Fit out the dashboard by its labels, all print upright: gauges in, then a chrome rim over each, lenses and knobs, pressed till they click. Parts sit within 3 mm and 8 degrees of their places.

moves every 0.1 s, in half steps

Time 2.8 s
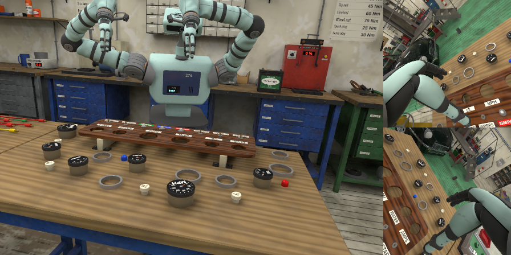C518 R420511506500600500513500401081t513490603i520589604m505590605e363506561 L498510491500600500487500599080t513510603i518411604m503410605e565480537

R502496504 L502498504
hold
Ri501500500 L502496502
Rm501500500
Ri502500500m502500500
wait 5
R502496502
R502498496498500500500
R502498488496502498500
R501498480494502496500
R501500470490502496500
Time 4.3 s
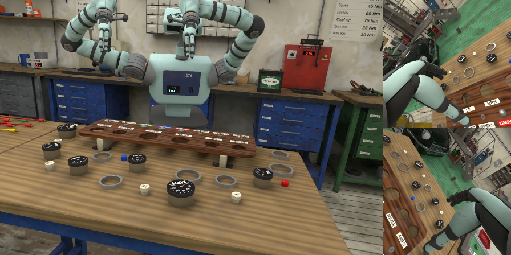C518 R420511502502600498512497401081t513490603i520589604m505590605e363506561 L498510491500600500487500599080t513510603i518411604m503410605e565480537

R499500460486502495500
R496500452482500495500
R492500444478500497500
R488500434474500499500
R483500427468498503500
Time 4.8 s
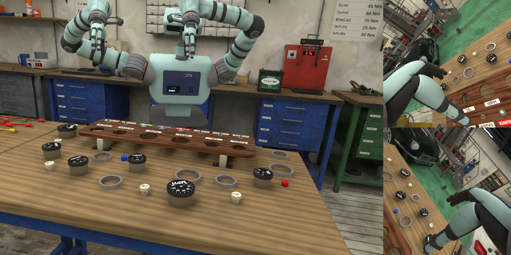C518 R418512487505598480511480403081t513490603i520589604m505590605e363507561 L498510491500600500487500599080t513510603i518411604m503410605e565480537

R477498423464496507500
R473498421458494514500
R469498421455490522500
R467500425453484530500
R469502431449478538500
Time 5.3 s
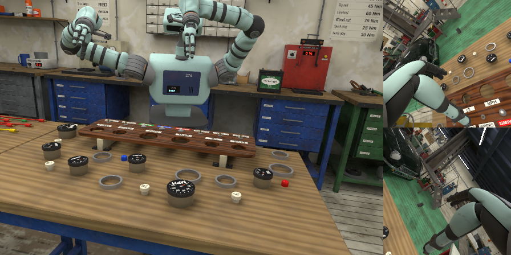C518 R410512463494583445526448418081t513490603i520589604m505590605e362509561 L498510491500600500487500599080t513510603i518411604m503410605e565480537

R474508443450474546500
R482518455452468556500e494514502
R495528468454462564500e494516500
R509536484457454572500
R528546499459446580500
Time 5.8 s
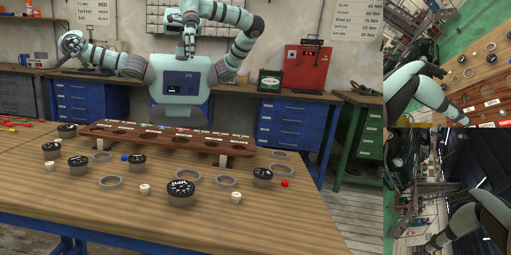C518 R406518450484543411578450461081t513490603i520589604m505590605e361513563 L498510491500600500487500599080t513510603i518411604m503410605e565480537

R547554514459438584500
R563554530459430590500
R574556541457422594500
R574558549458416596500
R566560554460412596500
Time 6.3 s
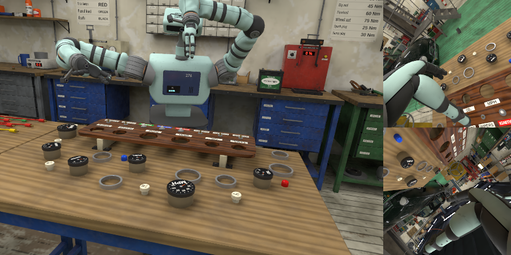C518 R424533458531507405590530531081t513490603i520589604m505590605e362512559 L498510491500600500487500599080t513510603i518411604m503410605e565480537

R546564554462412595500e519482459
R522568555467414593500e521474459
R496564550475416591500e523472461
R472560543483422587500e523474463
R451548532491428582500
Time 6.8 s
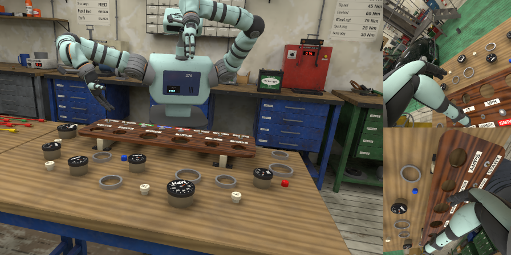C518 R428554473578536449494585552081t513490603i520589604m505590605e366507550 L498511491500600500487500599080t513510603i518411604m503410605e565480537

R437534524497436580500
R429520517501446576500
R428502511505454570500
R430488505508464566500
R436476502508472560500e523478475
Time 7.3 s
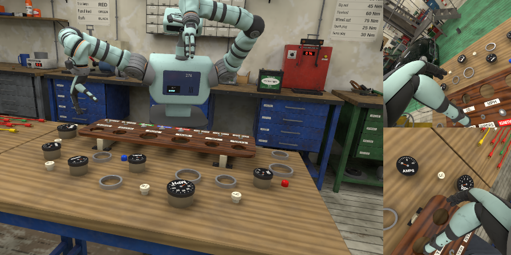C518 R407561478552584486422553533081t513490603i520589604m505590605e372501544 L498510491500600500487500599080t513510603i518411604m503410605e565480537

R442470500508478554500e521482479
R452466500508484546500e521482479
R462464499505490540500e519484481
R470464499505494534500e517486483
R476466499503496528500e517488485
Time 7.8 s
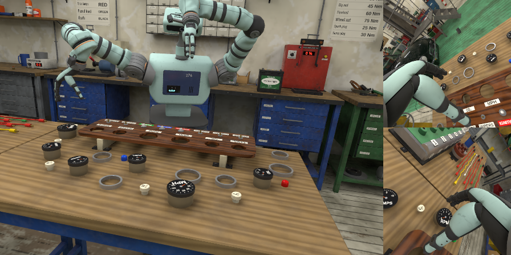C518 R392553478514599498404514523081t513490603i520589604m505590605e376497540 L498510491500600500487500599080t513510603i518411604m503410605e565480537

R482470499503496522500e514490487
R488478500503498518500e512494488
R494484502500500512500
R498490502500500506500
R500492502
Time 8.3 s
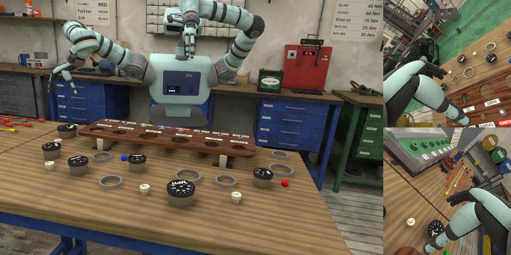C518 R388549478500600500402500522081t513490603i520589604m505590605e378495539 L498510491500600500487500599080t513510603i518411604m503410605e565480537

hold
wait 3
R502494504
R504492506
hold
hold
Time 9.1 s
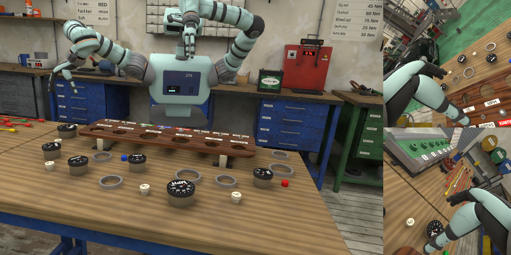C518 R388548478500600500402500522081t513490603i520589604m505590605e378494539 L498510491500600500487500599080t513510603i519411604m504410605e565480537

hold
hold
hold
Li501500500m501500500
Li502500500
Lm502500500
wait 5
L502498500498502500500
L498498494496506500500e500504496
L496496488494512498500e498502496
L491496480490518496500e498504496
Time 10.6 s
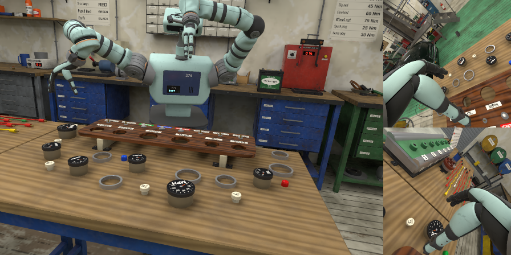C518 R388548478500600500402500522081t513490603i520589604m505590605e378494539 L497510489501600498492502600080t513510603i520411604m505410605e565480537

L489496472484524495500e500506496
L487494464480530493500e500506494
L482490457474536489500e500506494
L480486453467544483500e500506494
L478482449461550477500e502508494
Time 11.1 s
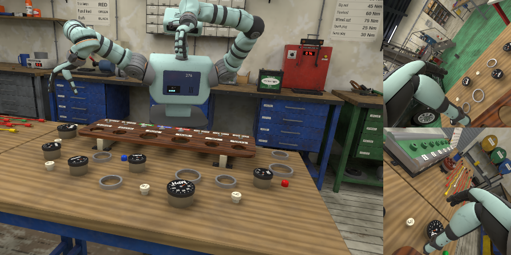C518 R388548478500600500402500522081t513490603i520589604m505590605e378495539 L492509477507597475524522594080t513510603i520411604m506410605e565480537

L476476445453556470500e502508494
L472472445444562460500e502510492
L468466449438566452500e500508492
L464464457430568443500e500506494
L459466468421572433500e502510492
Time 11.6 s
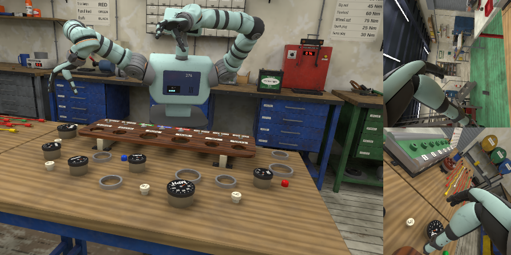C518 R388548478500600500402500522081t513490603i520589604m505590605e378494539 L484500460512564424582537544080t513510603i520411604m506410605e565481536

L453470480413574425500e500512490
L452480494405574417500e500512490
L450496506399574410500
L452518512396574406500
L462542513398572404500
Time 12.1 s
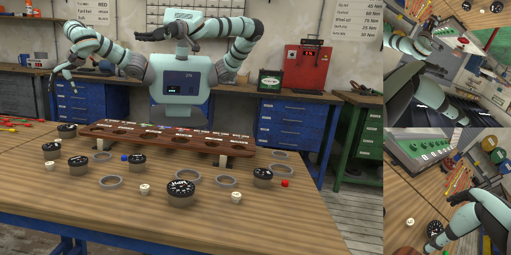C518 R388548478500600500402500522081t513490603i520589604m505590605e378495539 L468495457465485408588460473080t513510603i520411604m506410605e564484534

L478566511406568403500
L498588502414564403500
L520602493424562403500
L542612486436558402500e471518481
L565612478446554400500e471520481
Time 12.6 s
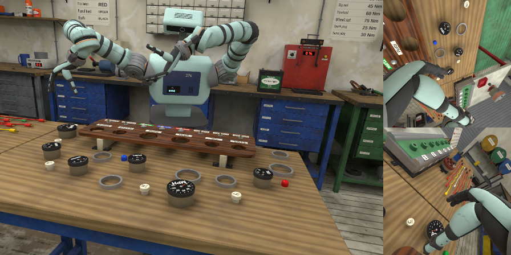C518 R388548478500600500402500522081t513490603i520589604m505590605e378494539 L468521458406497465502400503080t513510603i520411604m506410605e558487530

L587606473456550400500e471518483
L603594470468544403500e471518485
L615576470476538405500e468514487
L619556470483532411500e472516487
L617534474491526416500e474516489
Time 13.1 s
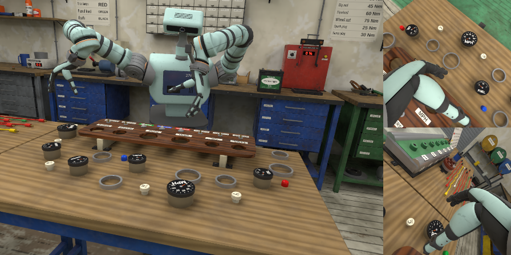C518 R388548478500600500402500522081t513490603i520589604m505590605e378494540 L497548450430571493433439543080t513510603i520411604m506410605e552490527

L613518478495518424500e476516489
L603502482497514432500e478514491
L590492487500510440500e480514493
L576486489502506450500e480516491
L560486494503502460500e484516493
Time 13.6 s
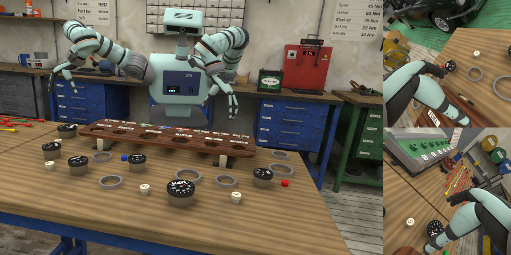C518 R388548478500600500402500522081t513490603i520589604m505590605e378494540 L526551445483599499417486553080t513510603i520411604m506410605e547493525

L544486498501500470500e488512494
L530486501499500480500
L516492501500500490500
L506494504
hold
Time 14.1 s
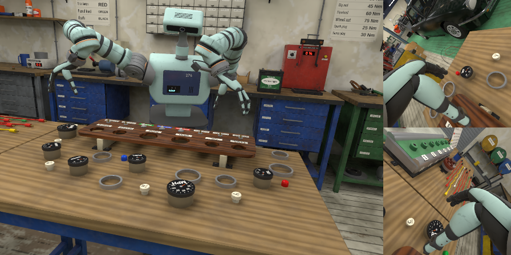C518 R388548478500600500402500522081t513490603i520589604m505590605e378494539 L533549444500600500416500554080t513510603i520411604m506410605e546493525

hold
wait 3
L502496506
L504496506
hold
hold
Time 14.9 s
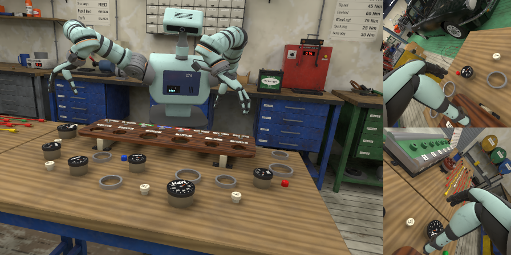C518 R388548478500600500402500522081t513490603i520589604m505590605e378494539 L533548444500600500416500554080t513510603i520411604m506410605e546493525

hold
L502526498500504500500
L502556490500510500500
L503570472500522500500
L504572456500532500500
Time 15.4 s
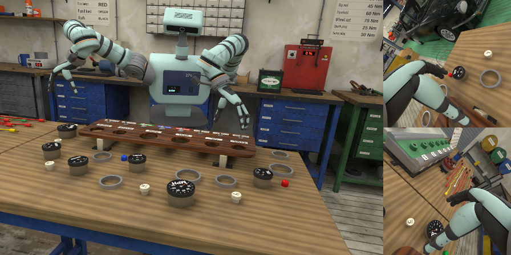C518 R388548478500600500402500522081t513490603i520589604m505590605e378494539 L534561439500600501423500563080t513510603i520411604m506410605e547499522

L502570450498534500500
L502568452498532500500
L503570468498524500500
L503568486498514500500
L502540496
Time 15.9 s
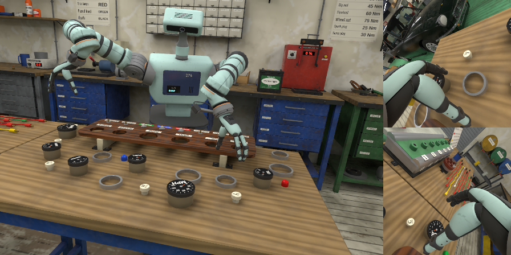C518 R388548478500600500402500522081t513490603i520589604m505590605e378494540 L534580430501600501438500578080t513510603i520411604m506410605e548516516

hold
hold
L502496506
L502498504
B501501499
